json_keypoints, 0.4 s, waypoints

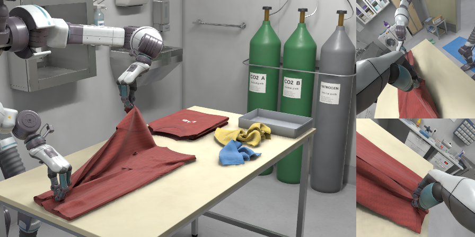R 692 -240 32, 1 -1 -100, 100 1 1, 1, tips 20 47 155, 30 68 155, 5 68 156. L 593 230 222, 0 0 -100, 1 100 0, 0, tips 20 -49 153, 32 -60 154, 6 -63 154. Base. Camera 1918 -1256 764, -56 77 -29, 81 59 0
{"right": {"points": [691.6, -238.7, 152.4, 681.9, -239.6, 32.4, 702.5, -239.5, 32.5], "thumb": [20.2, 46.9, 154.5], "index": [29.7, 67.6, 154.9], "middle": [5.3, 68.1, 155.9]}, "left": {"points": [592.2, 230.1, 341.7, 592.7, 239.9, 221.6, 592.5, 219.9, 221.7], "thumb": [20.3, -49.1, 153.5], "index": [32.2, -60.2, 154.3], "middle": [5.6, -63.1, 154.4]}, "base": [0.0, 0.0, 0.000]}

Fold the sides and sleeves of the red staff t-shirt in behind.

{"right": {"points": [692.7, -239.3, 152.4, 682.1, -240.3, 32.3, 704.7, -240.2, 32.5], "thumb": [22.1, 42.9, 152.5], "index": [29.4, 74.7, 153.9], "middle": [6.3, 76.2, 153.9]}, "left": {"points": [592.3, 230.1, 341.8, 592.9, 240.1, 221.8, 592.7, 219.8, 221.8], "thumb": [24.2, -77.1, 142.1], "index": [28.9, -43.0, 146.3], "middle": [6.9, -53.9, 149.9]}}
